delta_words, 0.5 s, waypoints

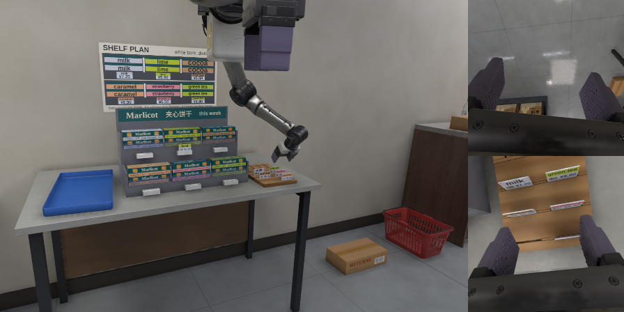R 244 396 1506, -28 76 59, 91 1 42, 76. L 42 -15 464, 0 100 0, -13 0 99, 94. Base. Camera 529, 1 25 97, 100 -3 0

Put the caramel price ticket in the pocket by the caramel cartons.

R right 38 down 56 away 2 tipaway 0 L right 0 B500500500
